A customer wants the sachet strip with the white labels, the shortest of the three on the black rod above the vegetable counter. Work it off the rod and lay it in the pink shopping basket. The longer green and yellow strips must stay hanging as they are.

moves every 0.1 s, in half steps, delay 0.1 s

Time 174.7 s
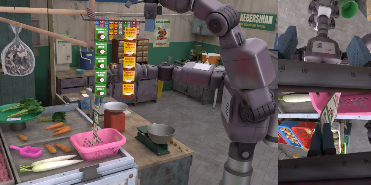C517 R448649658475595483583530547002e545600680 L514531584499600500510500599094e578515533

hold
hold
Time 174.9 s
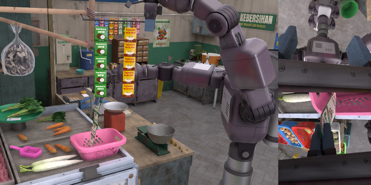C517 R448649658475595483583530547002e545600680 L514531584499600500510500599094e578515533

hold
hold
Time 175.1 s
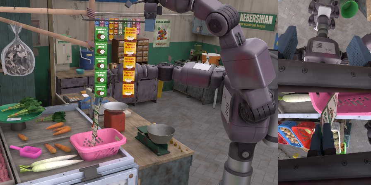C517 R448649658475595483583530547002e545600680 L514531584499600500510500599094e578515533

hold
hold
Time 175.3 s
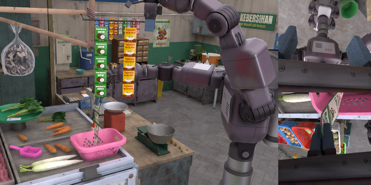C517 R448649658475595483583530548002e545600680 L514531584499600500510500599094e578515533

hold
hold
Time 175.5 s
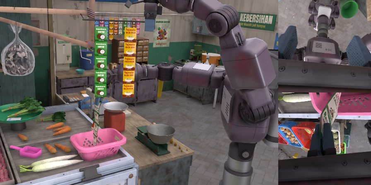C517 R448649658475595483583530548002e545600680 L514531584499600500510500599094e578515533

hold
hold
